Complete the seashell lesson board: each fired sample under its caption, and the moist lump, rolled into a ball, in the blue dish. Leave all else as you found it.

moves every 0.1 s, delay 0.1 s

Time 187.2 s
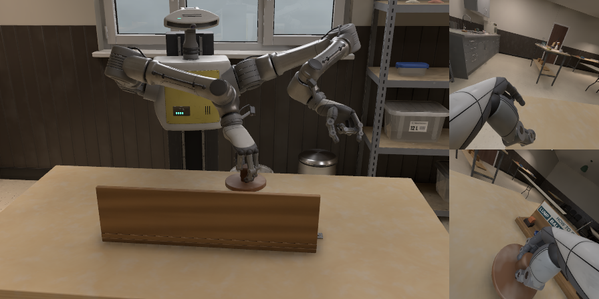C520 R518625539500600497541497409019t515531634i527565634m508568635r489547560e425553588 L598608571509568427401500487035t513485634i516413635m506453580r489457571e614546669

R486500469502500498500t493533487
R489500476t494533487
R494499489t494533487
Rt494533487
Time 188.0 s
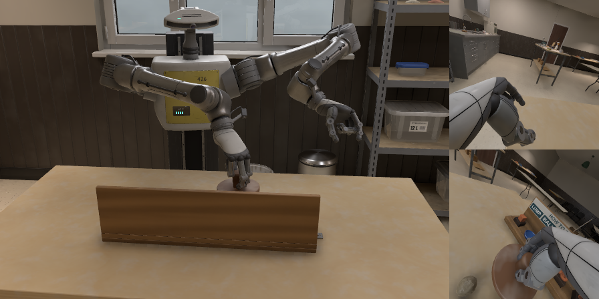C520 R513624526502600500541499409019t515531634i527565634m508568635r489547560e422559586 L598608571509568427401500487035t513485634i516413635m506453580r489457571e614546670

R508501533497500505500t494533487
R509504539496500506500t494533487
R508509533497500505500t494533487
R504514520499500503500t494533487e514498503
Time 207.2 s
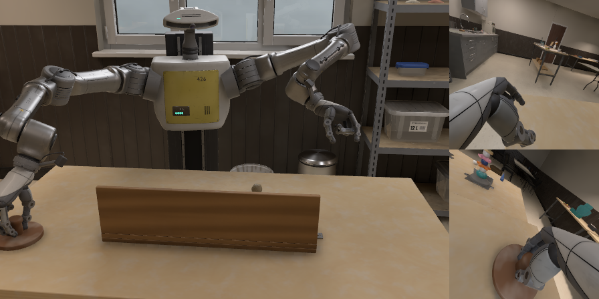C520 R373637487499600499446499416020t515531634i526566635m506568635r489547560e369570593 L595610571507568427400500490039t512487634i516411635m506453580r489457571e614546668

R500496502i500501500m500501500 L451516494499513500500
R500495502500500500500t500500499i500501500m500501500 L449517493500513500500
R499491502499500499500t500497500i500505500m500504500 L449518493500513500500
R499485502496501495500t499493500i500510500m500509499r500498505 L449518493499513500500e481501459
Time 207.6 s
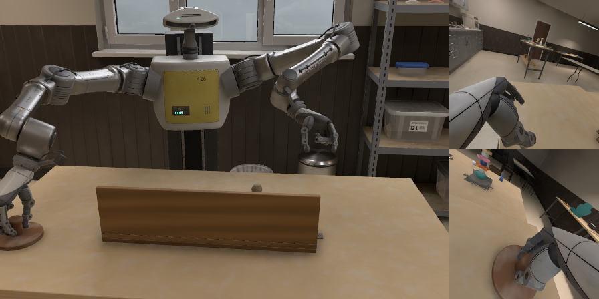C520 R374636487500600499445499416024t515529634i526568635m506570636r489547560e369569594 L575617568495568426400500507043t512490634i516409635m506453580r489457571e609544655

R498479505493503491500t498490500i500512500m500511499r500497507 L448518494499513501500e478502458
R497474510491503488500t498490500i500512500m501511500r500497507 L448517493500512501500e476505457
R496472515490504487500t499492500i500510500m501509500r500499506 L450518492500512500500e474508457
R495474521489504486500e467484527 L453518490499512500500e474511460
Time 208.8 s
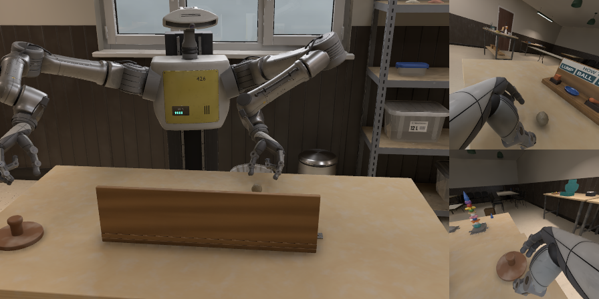C520 R370611515545577455431498428055t513515634i526586635m507587635r489544571e331555635 L533633559468566433410500543043t512490634i516409635m506453580r489457571e590549623

R499495518496501493500
hold
hold
R501499501500500500500
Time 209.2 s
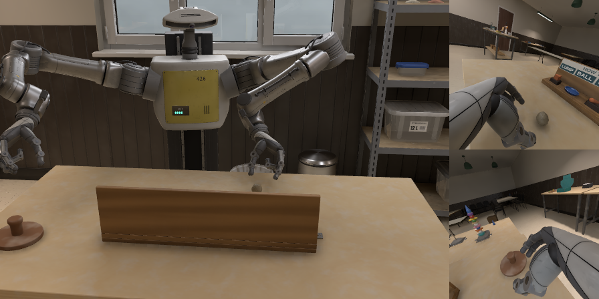C520 R370608522552568448429500429055t513515634i526586635m507586635r489544571e327556644 L533633559468566433410500543043t512490634i516409635m506453580r489457571e590549624

hold
hold
R501499501 L500499501
hold
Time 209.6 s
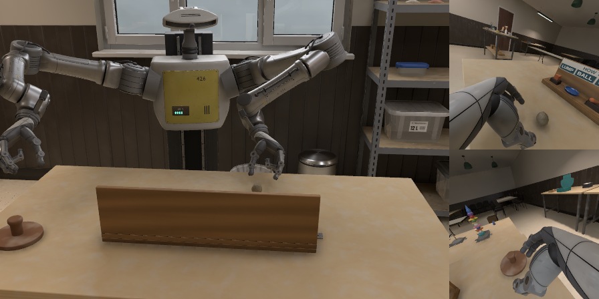C520 R370608522552568448429500429055t513515634i526586635m507586635r489544571e327556644 L533633559468567433410500543043t512490634i516409635m506453580r489457571e590549623

L501500501
L502500501
hold
hold
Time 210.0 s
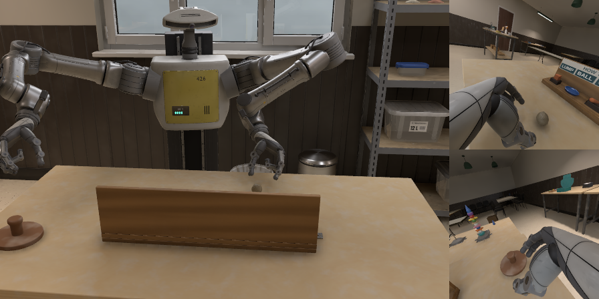C520 R370608522552568448429500429055t513515634i526586635m507586635r489544571e327556644 L533633559468567433410500543043t512490634i516409635m506453580r489457571e590549623

hold
L495506486t500498500i500503500
L490512473499501501500t501494500i500507500
L490513472t501491500i500510500
L492509478t501491500i500511500
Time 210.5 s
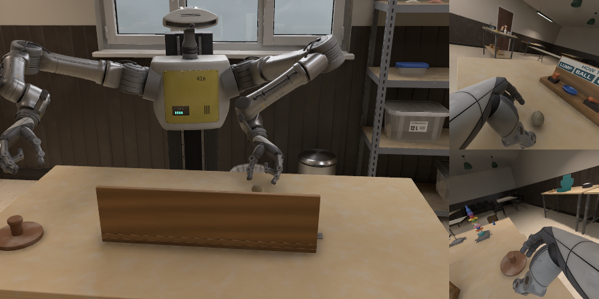C520 R370608522552568448429500429055t513515634i526586635m507586635r489544571e327556644 L531636553467566433410500544039t512488634i516412635m506453580r489457571e587552620

L495505488500500500500t501492500i500511500
L498501495t501493500i500511500
L500500499t501493500i500505500
Lt501491500i500505500
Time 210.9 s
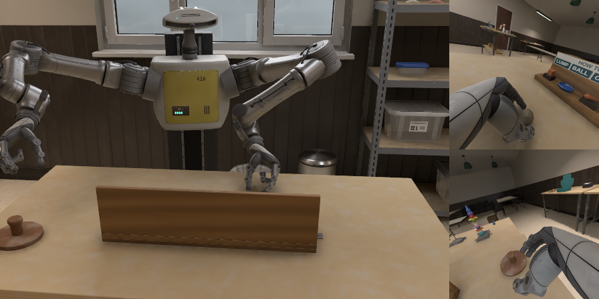C520 R370608522552568448429500429055t513515634i526586635m507586635r489544571e327556644 L528638546467566433410500544022t514478634i516425636m506453580r489457571e584555616

Lt500500499i500504499m500500499r500500499
Lt500501500i500502500m501500500r499500500
Lt501497500i500503500r500500501
Lm500500501
Lt501495500
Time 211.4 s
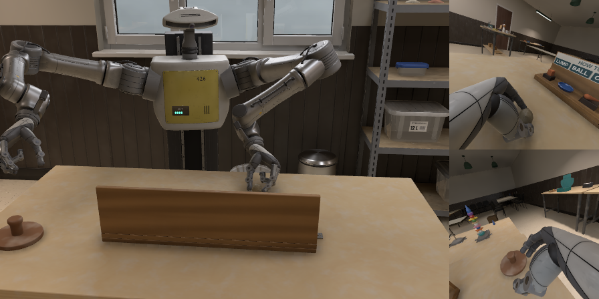C520 R370608522552568448429500429055t513515634i526586635m507586635r489544571e327556644 L528639546467566433410500544018t514475634i516428636m507453579r489457571e584555616

Li500505499m499500499r500500498
Li500506499
Lm500500498r500500497
Lm500500498
L502500501i501506499
Li501505499
hold
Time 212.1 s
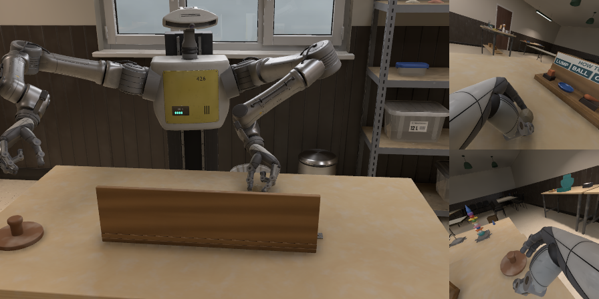C520 R370608522552568448429500429055t513515634i526586635m507586635r489544571e327556644 L528639546467566433410500544016t515474635i516430636m507453577r489457569e584555616

hold
L501488497m500500501e498492502
L501478490e497485504
L500476475r500500501
L500480461
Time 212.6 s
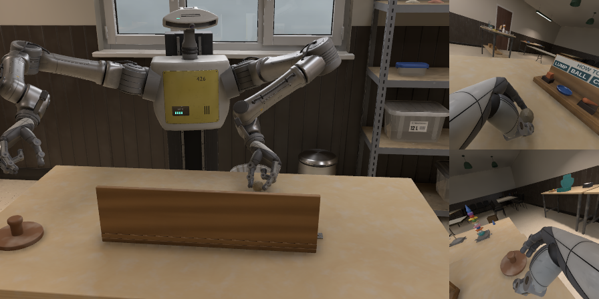C520 R370608522552568448429500429055t513515634i526586635m507586635r489544571e327556644 L528634544467566433410500544016t515474635i517430636m507453578r489457569e584552617

L500487452
L501492449
L501495449i500504499e480508483
L501495449
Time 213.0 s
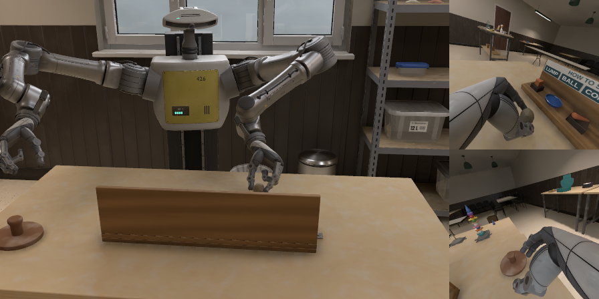C520 R370608522552568448429500429055t513515634i526586635m507586635r489544571e327556644 L528629524467566433410500544016t515474635i517430636m507453578r489457570e579552614

L501496449
L501498450
L501501456
L500505465
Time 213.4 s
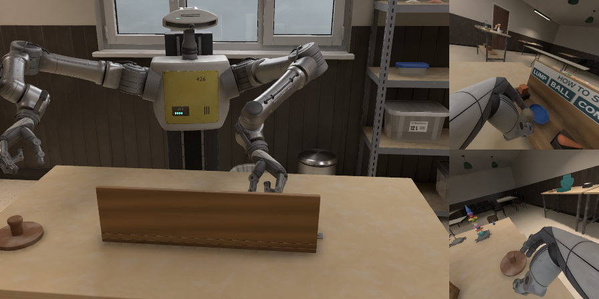C520 R370608522552568448429500429055t513515634i526586635m507586635r489544571e327556644 L527627502467567433410499544016t515474635i516429636m507453578r489457570e570556606

L499508477
L499509488
L500506495
hold
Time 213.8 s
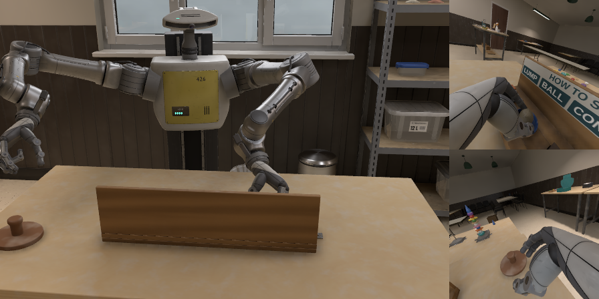C520 R370608522552568448429500429055t513515634i526586635m507586635r489544571e327556644 L526631490467566433410500544016t515474635i516429636m507453578r489457570e563563602

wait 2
L501499502t500497499i500502499m500500501
L501498502t500502500i500496500r500500501
L501497501t499507500i500490500m500500502
L501495502t499508500i500488500r500500501
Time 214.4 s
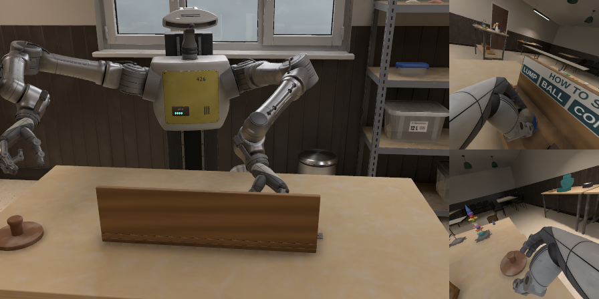C520 R370608522552568448429500429055t513515634i526586635m507586635r489544571e327556644 L526631490467566433410500544017t515474635i516428636m507453579r489457570e563563601

L502488507t499507499r500500501
L503480513t499505499
L503476520501500499500t500502500
L502476526e510477512
